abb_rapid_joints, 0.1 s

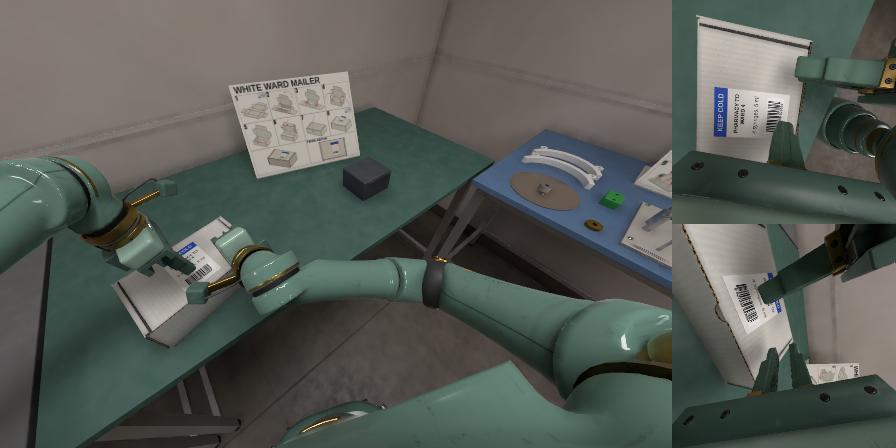R joints 50 8 -72 113 19 -85 -13, 471 120 131, 76 50 -41, 34 23 91, 16. L joints 67 49 -55 115 122 -117 40, 441 192 129, 3 -24 -97, -86 -50 10, 0. Torso joints 329. Base. Head -16 48. Camera 145 -22 503, 64 -18 -74, -27 -96 0
T_ROB_R: MoveAbsJ [49.7,7.6,-72.2,113.1,19.5,-85.2,-12.7], vmax, fine, tool0;
T_ROB_R: g_MoveTo 16.1;
T_ROB_L: MoveAbsJ [66.8,48.9,-55.0,115.5,121.7,-117.4,39.7], vmax, fine, tool0;
T_ROB_L: g_MoveTo 0.0;
Set_torso [329.1];
Set_base [0.0,0.0,0.0];
Set_head [-15.9,48.0];

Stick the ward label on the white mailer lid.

T_ROB_R: MoveAbsJ [50.6,9.7,-70.8,114.5,21.5,-84.8,-13.6], vmax, fine, tool0;
T_ROB_R: g_MoveTo 50.1;
T_ROB_L: MoveAbsJ [65.1,48.6,-54.9,115.5,119.7,-116.4,39.0], vmax, fine, tool0;
T_ROB_L: g_MoveTo 0.3;
Set_head [-15.8,48.0];
